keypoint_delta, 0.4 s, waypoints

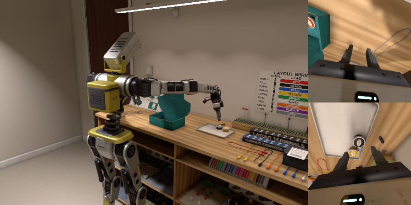R 469 555 1619, 23 97 -7, 29 0 96, 67. L -144 511 1875, 18 98 7, -80 10 59, 40. Base. Camera 647, 0 26 97, 100 1 0

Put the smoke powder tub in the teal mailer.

R502563501501499499501499499 L500500500 B500500500
